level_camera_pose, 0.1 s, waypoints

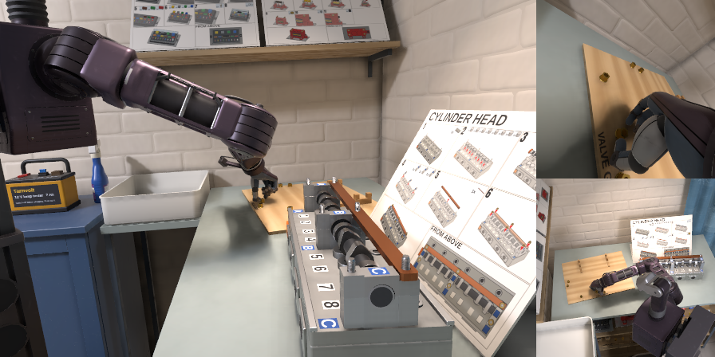R -32 280 1008, 0 100 0, 54 0 84, 13, tips 14 21 91, 14 58 92, 5 36 62, -8 34 56, -18 33 51. Base. Camera 294, -1 21 98, 100 5 0
R492570502500600500554500584013t500500500i500500500m500500500r500500500l500500500 B500500500

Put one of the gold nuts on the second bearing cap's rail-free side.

R492571502500600500554500584013t500499500i499499500m500500501
